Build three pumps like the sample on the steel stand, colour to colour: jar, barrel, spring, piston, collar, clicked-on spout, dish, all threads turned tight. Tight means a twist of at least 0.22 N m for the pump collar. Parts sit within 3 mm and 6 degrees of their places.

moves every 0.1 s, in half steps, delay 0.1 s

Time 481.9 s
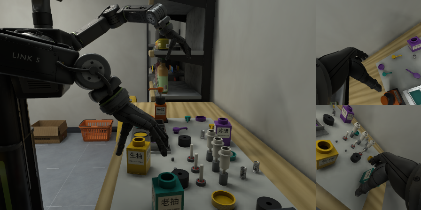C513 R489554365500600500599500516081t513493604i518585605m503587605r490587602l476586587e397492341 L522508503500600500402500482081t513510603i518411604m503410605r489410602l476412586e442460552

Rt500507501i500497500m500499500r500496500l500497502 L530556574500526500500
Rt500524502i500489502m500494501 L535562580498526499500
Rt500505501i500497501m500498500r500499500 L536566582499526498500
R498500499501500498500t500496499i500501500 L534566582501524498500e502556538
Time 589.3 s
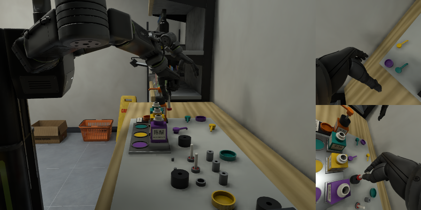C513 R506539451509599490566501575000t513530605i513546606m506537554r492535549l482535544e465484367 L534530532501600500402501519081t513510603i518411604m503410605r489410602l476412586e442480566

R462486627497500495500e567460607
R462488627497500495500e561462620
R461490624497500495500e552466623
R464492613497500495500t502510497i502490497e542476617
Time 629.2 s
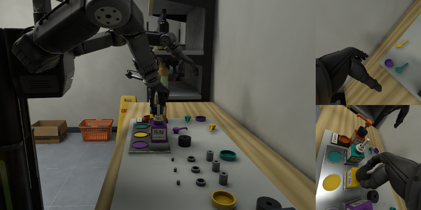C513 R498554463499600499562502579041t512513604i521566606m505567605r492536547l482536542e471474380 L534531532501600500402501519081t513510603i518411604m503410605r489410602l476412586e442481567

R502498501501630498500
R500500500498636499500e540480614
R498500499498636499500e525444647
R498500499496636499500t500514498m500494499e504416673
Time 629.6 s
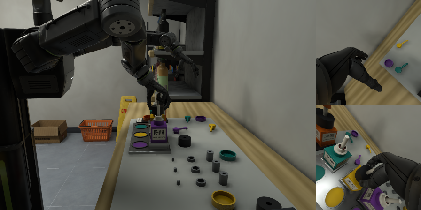C513 R498554463498600500600502508041t514512604i520566606m505566605r492536547l482536542e478473397 L534530532501600500402501519081t513510603i518411604m503410605r489410602l476412586e442481567

R499500498496638499500e485422672
R499500498496636499500e480446654
R499498498497602497500e482472607
R498498499498558499500
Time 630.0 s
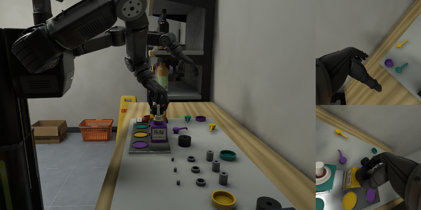C513 R499554463499600500575501434041t513512604i520566606m505566605r492536547l482536542e475462422 L534531532501600500402501519081t513510603i518411604m503410605r489410602l476412586e442481567

hold
hold
R497500497
hold
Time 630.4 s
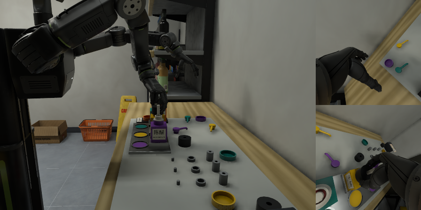C513 R499554463499600500564501423041t513512604i520566606m505566605r492536547l482536542e474462425 L534531532501600500402501519081t513510603i518411604m503410605r489410602l476412586e442481567

Rt501509499i500496499m500496499
Rt500501500i500499500m500499500
Rt500499500i500501500m500501500
Rt500499500i500502500m500502500
R499498498500490500500t500499500i500503500m500503500
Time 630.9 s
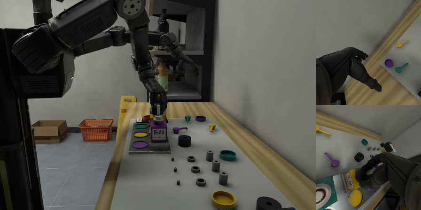C513 R498554463499600500564500423044t513510604i520566605m505567605r492536547l482536542e474462424 L534531532501600500402501519081t513510603i518411604m503410605r489410602l476412586e442481567

R499500498501462498500t500498500i500503500m500503500
R499500498502430499500t500495500i500505500m500504500r500499502l500499502e492482467
R499500498502398499500r500499503l500499503
R497498497502376501500r500498506l501498505e504512389
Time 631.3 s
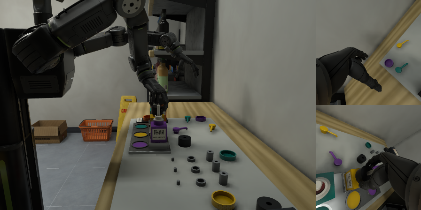C513 R499554463499600500577500436050t513508604i520570605m505570605r492536547l482535543e474460422 L534531532501600500402501519081t513510603i518411604m503410605r489410602l476412586e442481567

R494498498502366501500t500499500m500501500r500500504l500499502e515558341
R496500499502362501500t500501500r500499502l501498503e512598313
R499498498502362499500r500500502l501499502e495616315
R501498496503364497500e479614337
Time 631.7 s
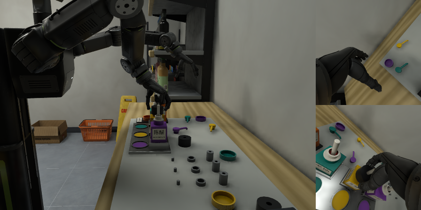C513 R498555463498600499598502517055t513505604i520573605m505572605r492535552l482533547e475471392 L534531532501600500402501519081t513510603i518411604m503410605r489410602l476412586e442481567

R499498496502368499500e471580383
R499500498502372499500r500500502l500500501
R500498500504384499500l500500501e483506469
R503494503506396500500l500500501
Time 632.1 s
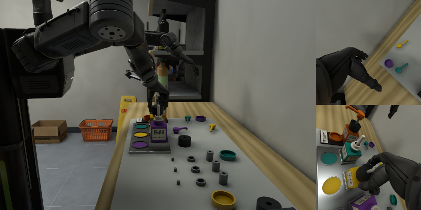C513 R498555462498600497557503582054t513506604i520573605m505572605r492534554l482533549e471480376 L534530531501600500402501519081t513510603i518411604m503410605r489410602l476412586e442481567

R505494503504400499500r500499501l500500501
R501496502504390499500
R498498501504376501500
R496498501506366502500
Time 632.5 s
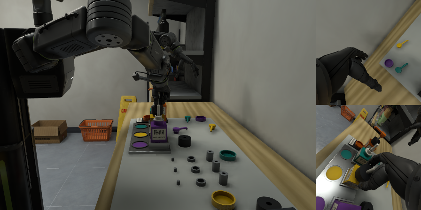C513 R499555463500600498498502600054t513506604i520573605m505572605r492534556l482533550e473489376 L534531532501600500402501519081t513510603i518411604m503410605r489410602l476412586e442481567

R495496503505362503500e545548572
R495498503504360501500e547522595
R495498503502370501500e543494604
R496496501502410501500
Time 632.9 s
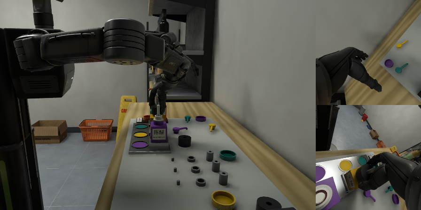C513 R498555463500600500426500567054t513506604i520573605m505572605r492533556l482533550e481495390 L535531532501600500402501519081t513510603i518411604m503410605r489410602l476412586e442481567

R496496499500454500500
hold
hold
hold
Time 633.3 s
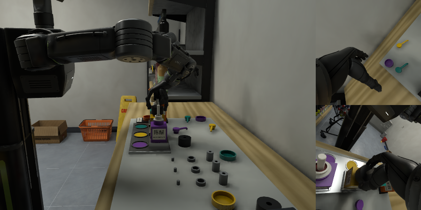C513 R498554463499600501410499543054t513506604i520573605m505572605r492533556l482533550e482494395 L534530532501600500402501519081t513510603i518411604m503410605r489410602l476412586e442480567

hold
hold
Rt500504500i500497500m500497500e502490509
Rt500506500i500495500m500495500
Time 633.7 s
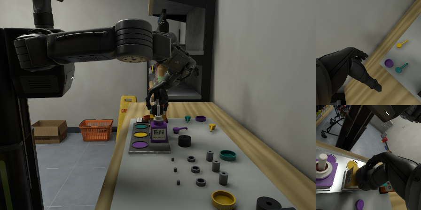C513 R498554463499600500410499543054t513506604i520573605m505572605r492533556l482533550e482494395 L534531532501600500402501519081t513510603i518411604m503410605r489410602l476412586e442480567

Rm500495500e501484511
Rt500505500i500495500m500495500
Rt500504500i500495500m500495500
R498498499500506500500t500499500i500495500m500500499
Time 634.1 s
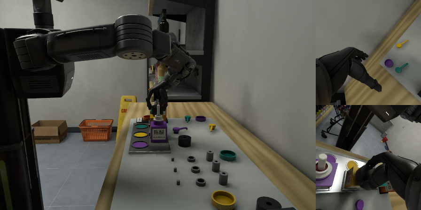C513 R498554463499600500410499543044t513511604i520568605m505568605r492533556l482533550e482491396 L534531532501600500402501519081t513510603i518411604m503410605r489410602l476412586e442481567

R498500499500528500500t500504500i500499500m500498500
R498500499500558500500t501511499i499497500m500496499r500500498l500501498
R498500499498592499500t502516498i499495499m500493499l501500498
R499500498498618499500t502514498r500500497e463476422
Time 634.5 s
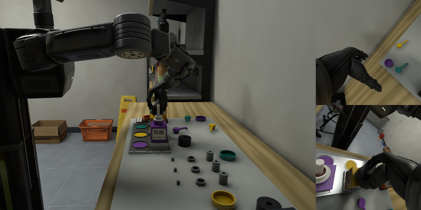C513 R498555463499600500417500555043t512511604i520567606m505567605r492533555l482533550e481491392 L534531532501600500402501519081t513510603i518411604m503410605r489410602l476412586e442481567

R498500499500632500500t502514498i499492499m500492498l501500498
R498498499502634499500r500500498
R500498500502618499500r500500498l500500498e465450462
R500498500502596499500r500500498l500500498
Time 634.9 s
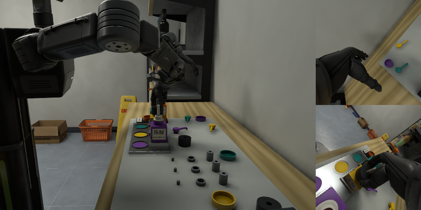C513 R498555463500600499485501599041t512513604i520567605m505566605r492533552l483533547e473483378 L534530532501600500402501519081t513510603i518411604m503410605r489410602l476412586e442481567

R499498502502580501500
R498498501502572501500r500500498l500500498e487402550
R494500498499568502500e492432539
R494500500499566502500e499492504
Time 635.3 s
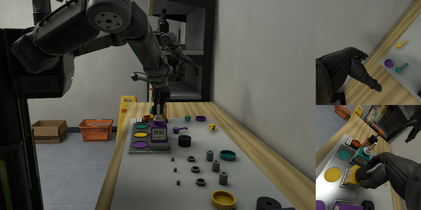C513 R499555463500600500533501594041t513513604i520566605m505566605r492533550l482533545e470469383 L534530532501600500402500519081t513510603i518411604m503410605r489410602l476412586e443481566

R498500501500566500500m500493499r500501498l500501499e509546475
R501498498501568498500e514570471
R503498497501586498500e523572492
R502500499501610498500
